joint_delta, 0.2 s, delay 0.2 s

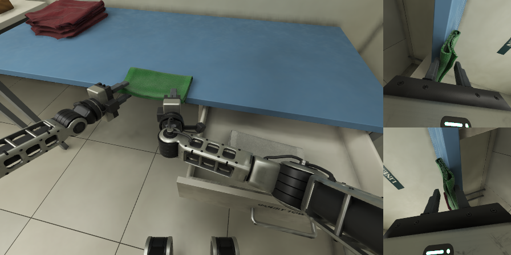R joints 38 1 -73 78 -43 -67 -1, 559 61 821, 98 4 -17, -17 4 -98, 36. L joints 32 51 -54 85 52 6 -82, 598 233 821, 87 -47 -17, 17 -4 98, 36. Torso joints 355. Base. Head 0 52. Camera 115 0 1221, 62 0 -79, 0 -100 0

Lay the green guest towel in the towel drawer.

R503499502490500508505494 L514495484486498506507494 B500500500
